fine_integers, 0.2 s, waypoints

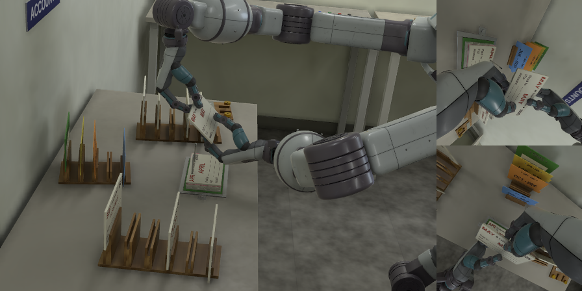R 797 -54 216, -70 0 -71, 71 0 -70, 0, tips 23 49 153, 33 69 154, 11 67 154. L 741 -53 162, 66 -59 46, -61 -5 79, 23, tips 22 -36 153, 30 -79 155, 6 -80 154. Base. Camera 710 1671 907, 1 -91 -42, -100 -5 8
79716,-5395,21603,-17656,-17654,7166,0,2301,4927,15305,3349,6861,15423,1111,6694,15430,74109,-5301,16198,11401,2176,11596,2281,2179,-3616,15303,2995,-7903,15465,592,-7971,15439,0,0,0

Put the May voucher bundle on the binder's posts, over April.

79697,-5399,21612,-17736,-17710,7026,0,2410,8524,13606,3097,5265,14724,699,4781,14323,74162,-5242,16029,11222,2033,11597,1898,2179,-3916,15303,2995,-7503,15465,592,-7672,15439,4,7,0
